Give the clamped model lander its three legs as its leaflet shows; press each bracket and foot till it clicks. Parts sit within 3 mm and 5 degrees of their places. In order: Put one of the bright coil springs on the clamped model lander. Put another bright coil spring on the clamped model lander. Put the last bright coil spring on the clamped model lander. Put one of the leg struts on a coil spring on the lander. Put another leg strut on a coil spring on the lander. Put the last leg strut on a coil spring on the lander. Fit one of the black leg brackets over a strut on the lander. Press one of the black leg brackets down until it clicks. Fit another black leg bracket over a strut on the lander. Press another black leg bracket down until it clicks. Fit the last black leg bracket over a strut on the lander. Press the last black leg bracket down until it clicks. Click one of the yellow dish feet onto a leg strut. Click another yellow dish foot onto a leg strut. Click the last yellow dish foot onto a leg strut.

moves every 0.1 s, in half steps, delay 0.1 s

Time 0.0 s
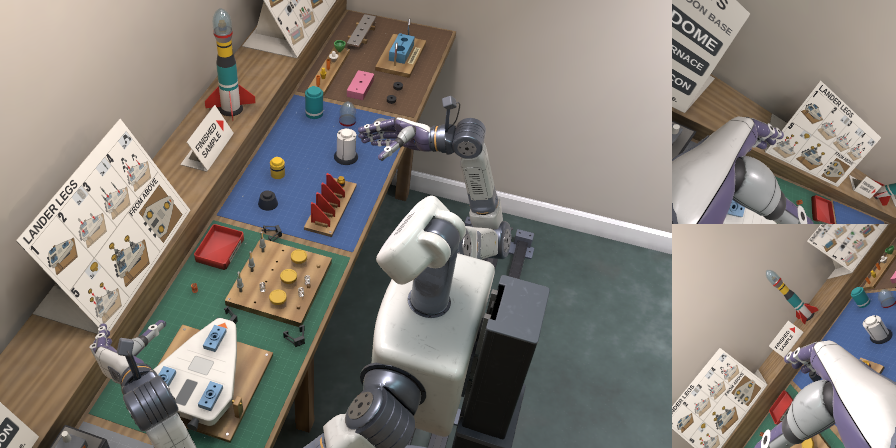C546 R528798601409520463465515593096t515488623i521606624m504606625r487607622l472604602e604864588 L409803472514526596596474493096t515512623i521394624m504394625r487393622l472396602e459858400

hold
R500496500 L500496500
R500488500e500488500 L500488500e500488500
R500478500e500478500 L500478500e500476500
R500466500e500466498 L500466500e502464500
R500456500e500456500 L500456500e500456500
R500442500e501444506 L500442500e496446501
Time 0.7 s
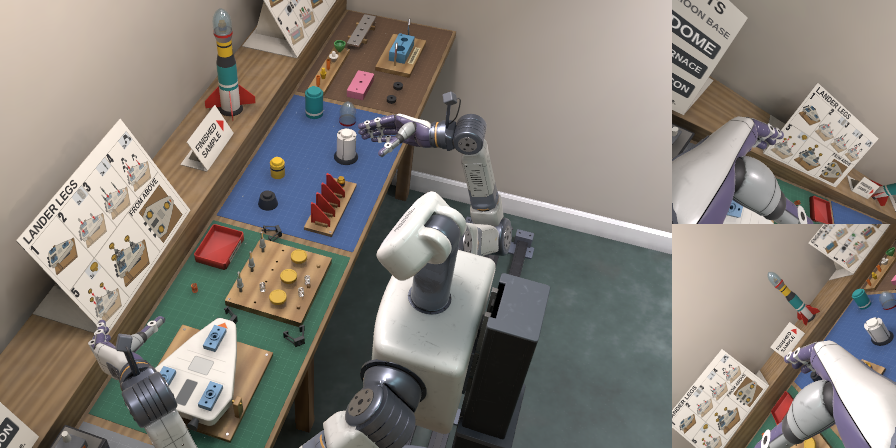C546 R528794601409520463465515593096t515488623i521606624m504606625r487607622l472604602e604861588 L409799472514526596596474493096t515512623i521394624m504394625r487393622l472396602e459854400

R500442500e502442508 L500442500e494444501
R500446500e499446506 L500446500e496448501
R500452500e500452502 L500452500e500452500
R500452500e500454500 L500452500e500452500
R500450500e500452500 L500450500e500452500
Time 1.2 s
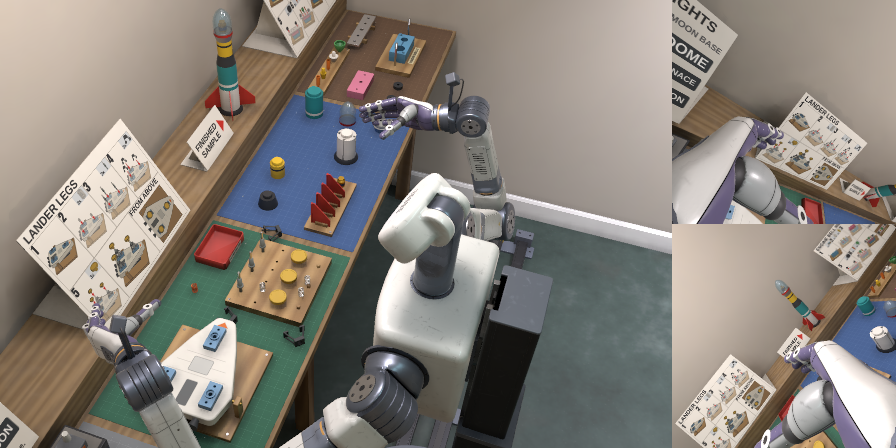C546 R528781601409520463465515593096t515488623i521606624m504606625r487607622l472604602e604848589 L409786472514526596596474493096t515512623i521394624m504394625r487393622l472396602e458842400

R500454500e500454498 L500454500e502454500
R500454500e500454498 L500454500e500454500
R500456500e500456498 L500456500e502456500
R500454500e500454500 L500452500e500454500
R500452500e500452500 L500452500e500452500
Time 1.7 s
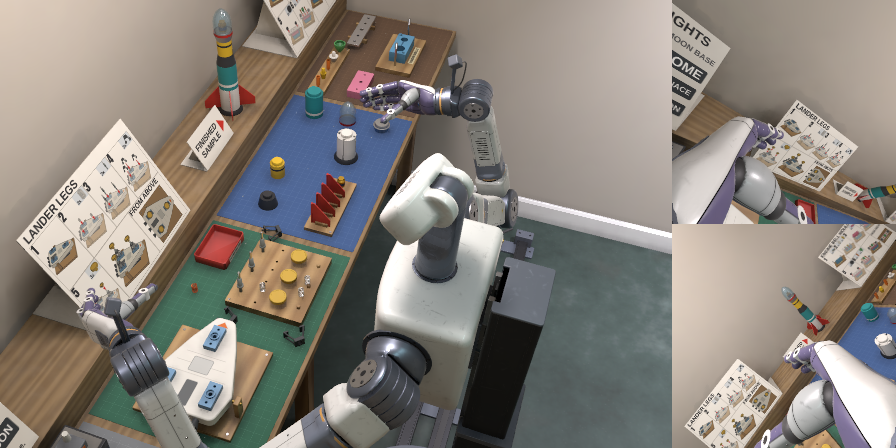C546 R528770601409520463465515593096t515488623i521606624m504606625r487607622l472604602e604837589 L409775472514526596596474493096t515512623i521394624m504394625r487393622l472396602e458830400

R500452500e500452500 L500450500e500452500
R500452500e500452500 L500454500e502454500
R500452500e500452500 L500452500e500452500
R500452500e500452500 L500452500e500452500
R500452500e500454500 L500452500e500452500
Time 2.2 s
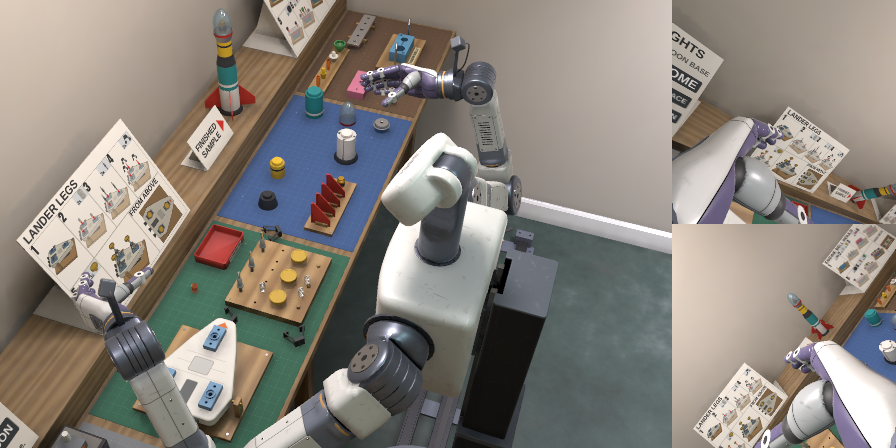C546 R528758601409520463465515593096t515488623i521606624m504606625r487607622l472604602e604825589 L409764472514526596596474493096t515512623i521394624m504394625r487393622l472396602e458819400

R500454500e500454498 L500454500e502454500
R500456500e499456496 L500456500e504454499
R500464500e500464490 L500464500e508460498
R500474500e500474490 L500474500e506472499
R500486500e501486494 L500486500
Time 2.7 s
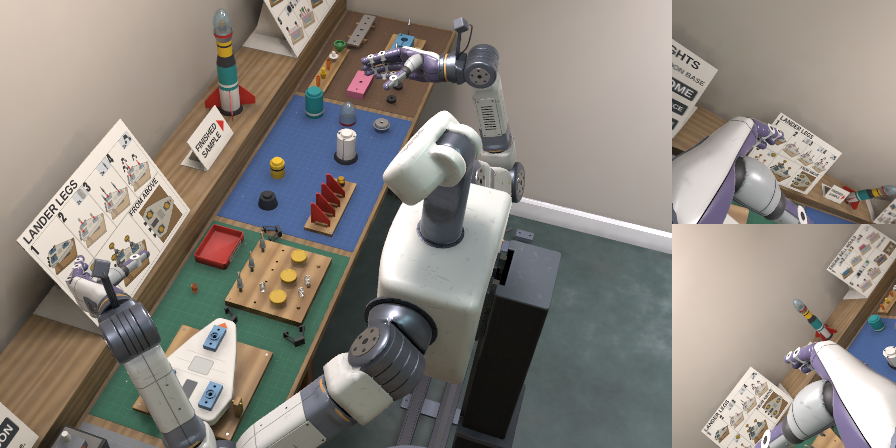C546 R528748601409520463465514593096t515488623i521606624m504606625r487607622l472604602e604815589 L409753472514526596596474493096t515512623i521394624m504394625r487393622l472396602e458808400

hold
hold
hold
hold
Ri501500500m501500500r500484501l500495502
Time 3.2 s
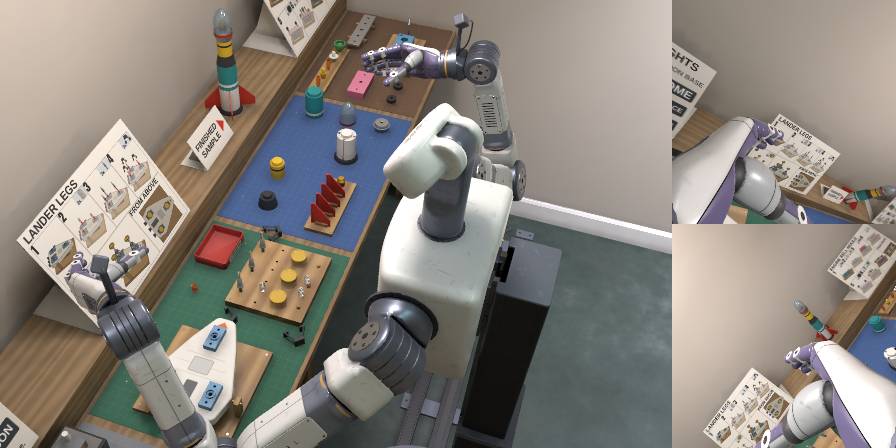C546 R528746601409520463465515593096t515488623i521606624m504606625r487607622l472604602e604813588 L409751472514526596596474493096t515512623i521394624m504394625r487393622l472396602e459806400

Ri502500500r500456492l502471507
Rm502500500r502438465l506442491
Rr503452448l507441464
Ri501500500r503477457l505466455
Rr501496479l501493468
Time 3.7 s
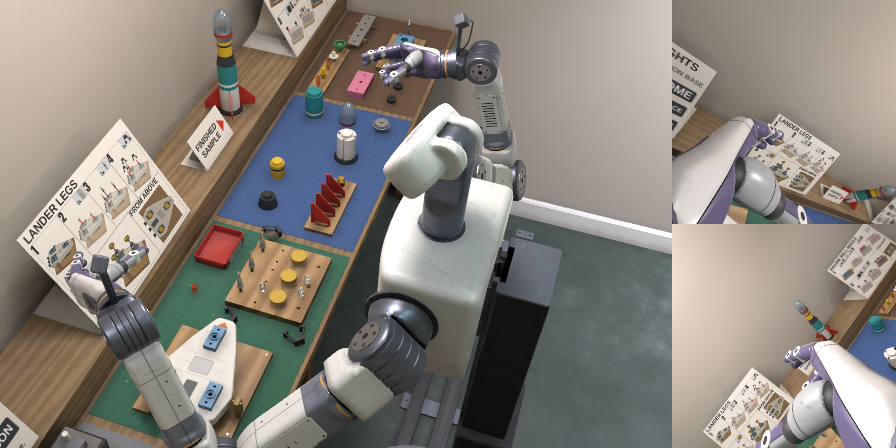C546 R528746601409520463465515593096t515488623i523606624m506606625r489544590l477547595e604813588 L409751472514526596596474493096t515512623i521394624m504394625r487393622l472396602e459806400

Rl500501486
Rr500501496l500500494
hold
R498500500r500500498
R494502499500498500500r500500499
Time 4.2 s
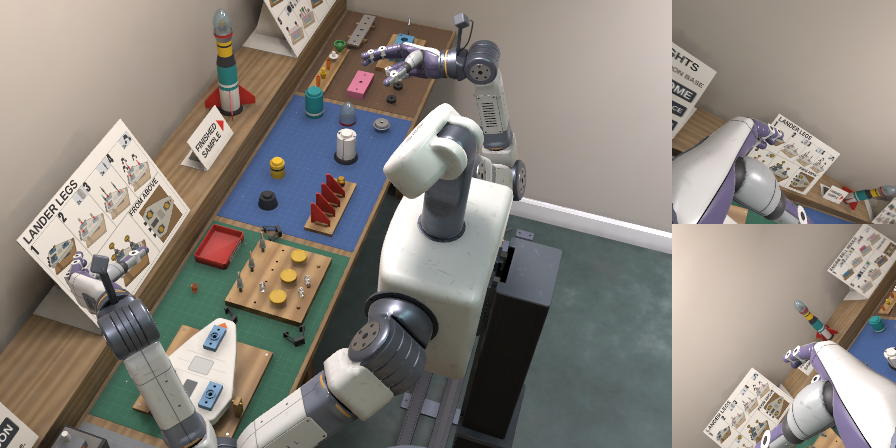C546 R528746601409520463465515593096t515488623i524605624m506606625r490540567l478539560e604813588 L409751472514526596596474493096t515512623i521394624m504394625r487393622l472396602e459806400

R488504501
R484504499498496500500e487504507
R480506500498494500500e481504508
R473506500498492500500e478504511
R469508500500492500500e479504508
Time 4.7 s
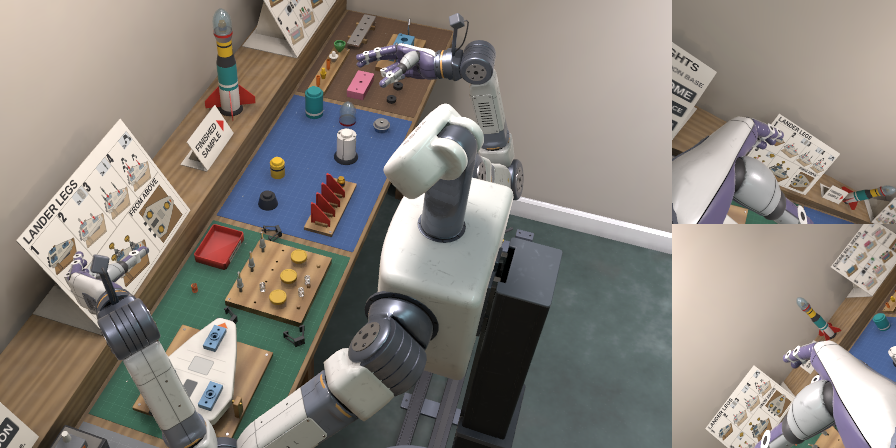C546 R525747601410519460463515592096t515488623i524605624m506606625r490540566l478539560e602814589 L409751472514526596596474493096t515512623i521394624m504394625r487393622l472396602e459806400

R465510499500492500500e477504509
R460510496498490498500e474504512
R456512493498490498500e472504512
R451512492500488500500e468502513
R445514489500488500500e466506513
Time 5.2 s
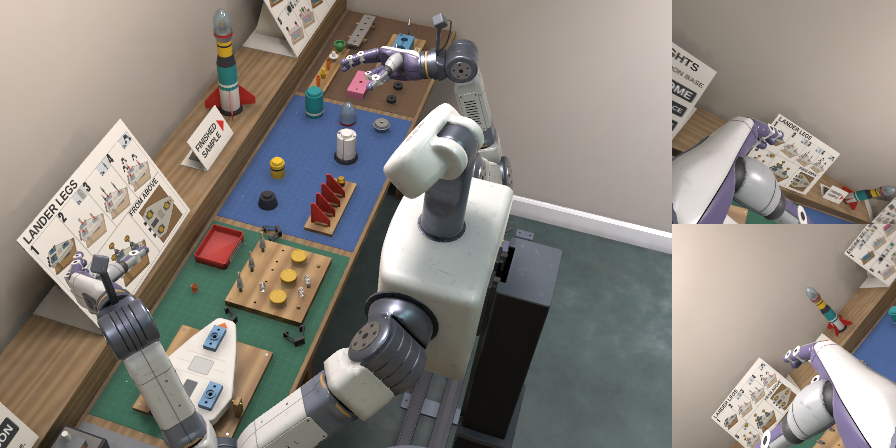C546 R516749600414519453456517588096t515488623i524605624m506606625r490540566l478539559e597815591 L409751472514526596596474493096t515512623i521394624m504394625r487393622l472396602e459806400

R442514486500486498500e463504516
R437514483502486498500e461502517
R434514479503484497500e459500517
R431514474503484497500e457500517
R430516468503482497500e455498518
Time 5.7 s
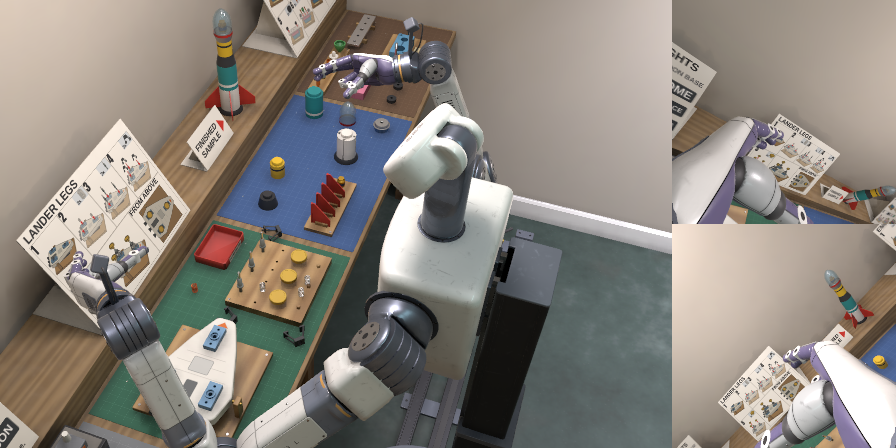C546 R502753596420521444446516583096t515488623i524605624m506606625r490540566l478539559e588815595 L409751472514526596596474493096t515512623i521394624m504394625r487393622l472396602e459806400

R427518462505482497500e452496516
R426520459507480494500e450494517
R425520453509480494500e448492517
R426520448509482494500e448490517
R426522442511482496500e450488517
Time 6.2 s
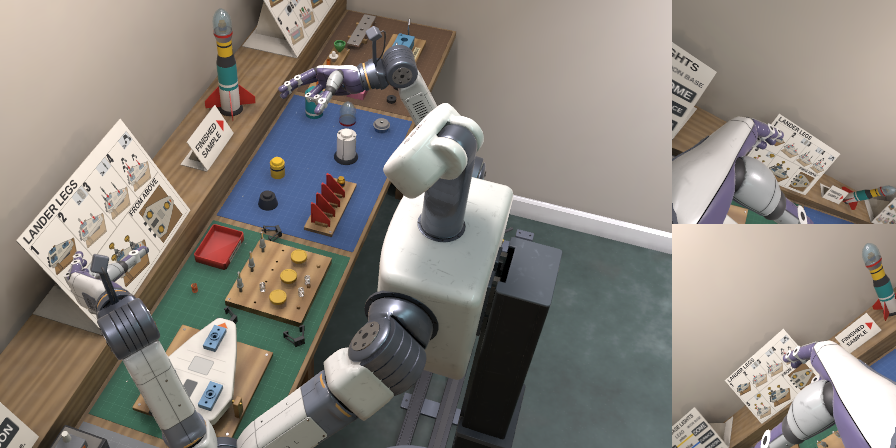C546 R485757587431526433434515574096t515488623i524605624m506606625r490540566l478539559e576814599 L409751472514526596596474493096t515512623i521394624m504394625r487393622l472396602e459806400

R427526438513480495500e450484517
R431530435515480495500e450482517
R432532431517480492500e448480517
R436534430519480492500e448476517
R439538427521480492500e450472517
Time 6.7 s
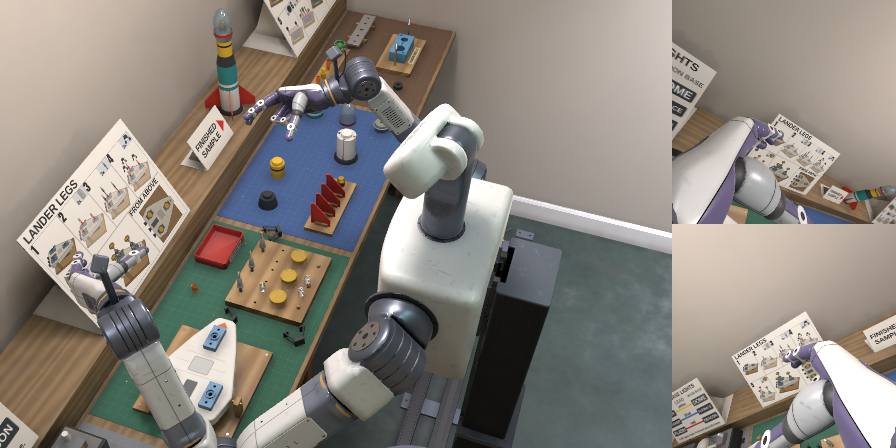C546 R469764572444537426423511563096t515488623i524605624m506606625r490540566l478539559e564810603 L409751472514526596596474493096t515512623i521394624m504394625r487393622l472396602e459806400

R446544428523480493500e454472514
R450548429525480493500e456470513
R457552431525482493500e458468513
R461554433527482492500e458468513
R466560438527482492500e462464512
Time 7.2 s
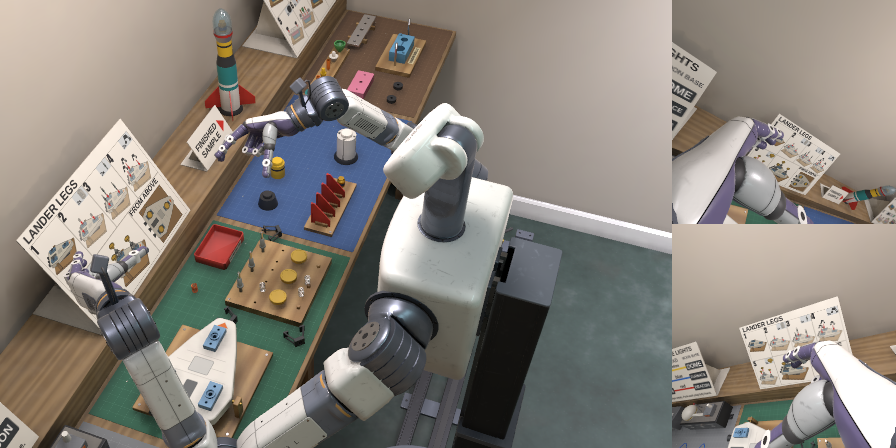C546 R457775555459555427414505551096t515488623i524605624m506606625r490540566l478539559e553803607 L409751472514526596596474493096t515512623i521394624m504394625r487393622l472396602e459806400

R471562443529482492500e464462514
R477568450529484494500e470460513
R483570457529484494500e472460512
R486570464529484494500e473460510
R490570471529486494500e476460511
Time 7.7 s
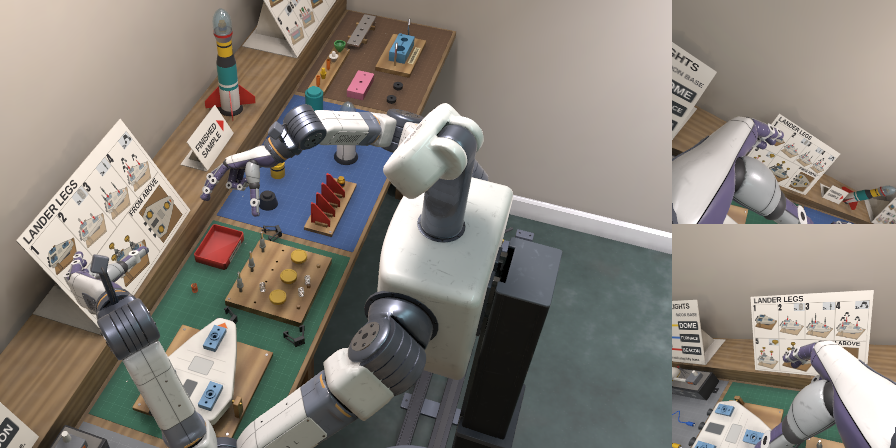C546 R450791542473573437408500539096t515488623i524605624m506606625r490540566l478539559e545795609 L409751472514526596596474493096t515512623i521394624m504394625r487393622l472396602e459806400

R493572479529486494500e477460509
R497572486527488494500e482458510
R501570494528488496500e483460508
R502568502528488496500e485462507
R506568507528488496500e487460507
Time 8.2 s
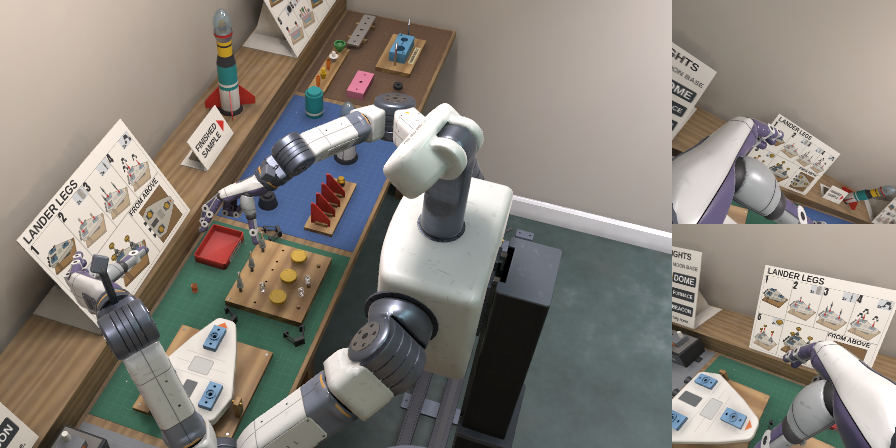C546 R449809538483587453404497528096t515488623i524605624m506606625r490540566l478539559e539785612 L409751472514526596596474493096t515512623i521394624m504394625r487393622l472396602e459806400

R507566513525488495500e489464504
R510564518523490495500e493464506
R513560522523490495500e495468505
R514556526522490495500e497468505
R516552527522492495500e497468505
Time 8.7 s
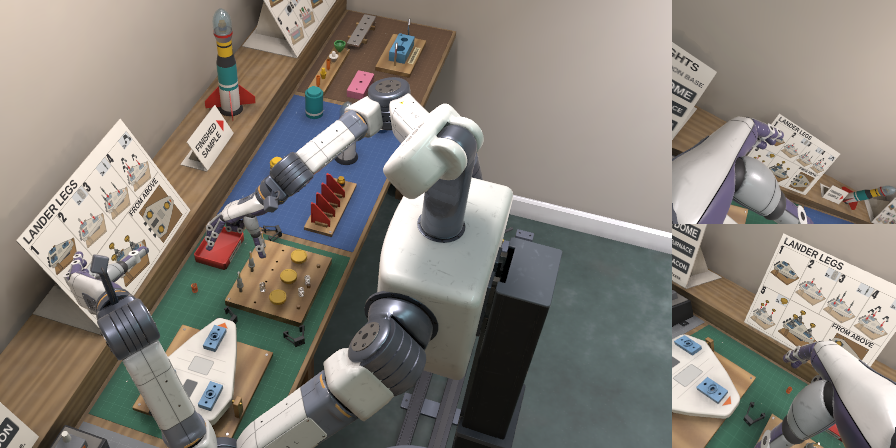C546 R451824542490595471402495518096t515488623i524605624m506606625r490540566l478539559e537777613 L409751472514526596596474493096t515512623i521394624m504394625r487393622l472396602e459806400

R515548532520492496500e497468503
R517544531520494496500e497470503
R517542533517494494500e501474504
R517538531515494495500e498478500
R516534529513494495500e503480503
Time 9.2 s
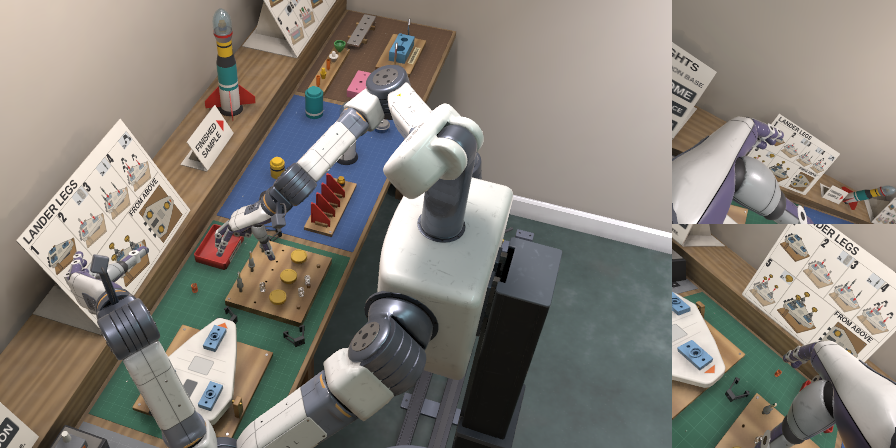C546 R455836550495599486401496512096t515488623i524605624m506606625r490540566l478539559e537770614 L409751472514526596596474493096t515512623i521394624m504394625r487393622l472396602e459806400

R514528528514494497500e500480502
R514524526511496496500e500482502
R511520524509496496500e500486500
R510518520507498496500e500490500
R510514516506498499500e502490502
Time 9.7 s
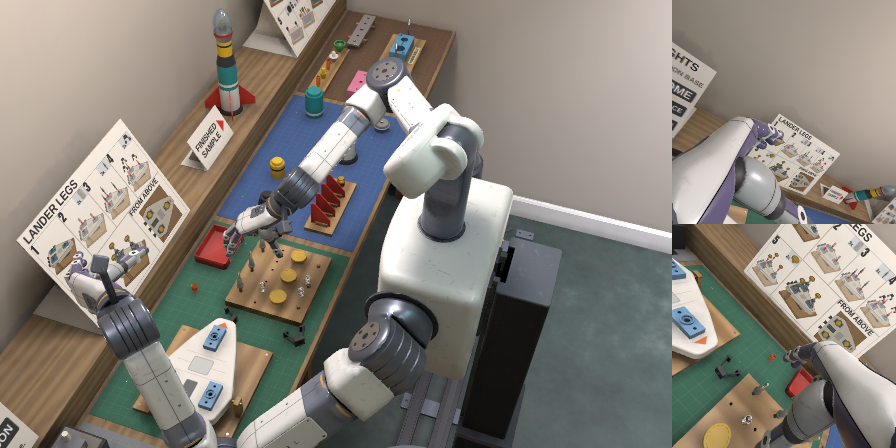C546 R459843556499600496400499507096t515488623i524605624m506606625r490540566l478539559e537765614 L409751472514526596596474493096t515512623i521394624m504394625r487393622l472396602e459806400

R509510512506498499500
R506506507
hold
R500502502
hold
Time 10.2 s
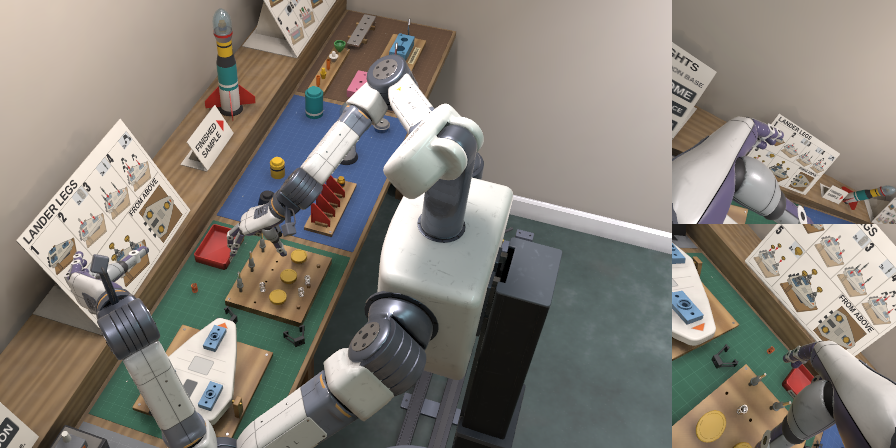C546 R461845559500600500400500506096t515488623i524605624m506606625r490540566l478539559e538764615 L409751472514526596596474493096t515512623i521394624m504394625r487393622l472396602e459806400

hold
hold
R502530498t500510501i500486501m500489500
R505562497t500512501i500485501m500488500
R507588494t500513501i500487500m500488500e481544490
R507590494t500512500i500489500m500488500
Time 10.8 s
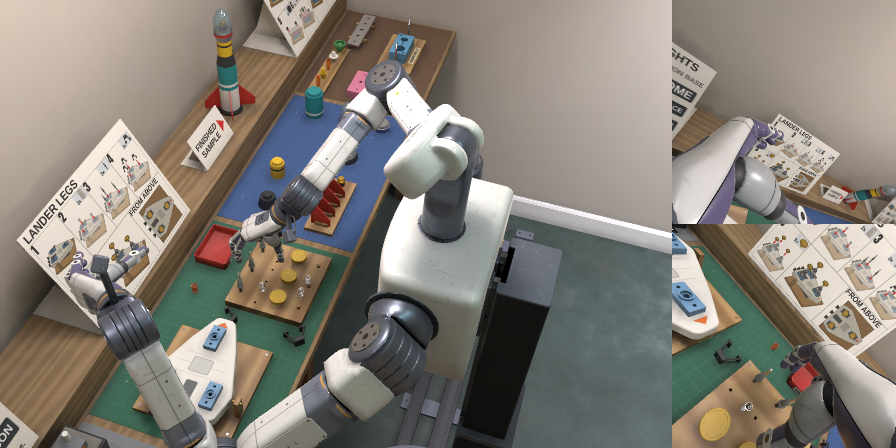C546 R461852559500600500400500506081t515498624i524592626m506596625r490540566l478539559e537767614 L409751472514526596596474493096t515512623i521394624m504394625r487393622l472396602e459806400

R505584495500500500500t500513500i500488500m500488500
R503570497t500512500i500488500m500488500
R500542500t500512500i500488500m500488500
R500518500t500511500i500488500m500488500
Rt500510500i500489500m500488500
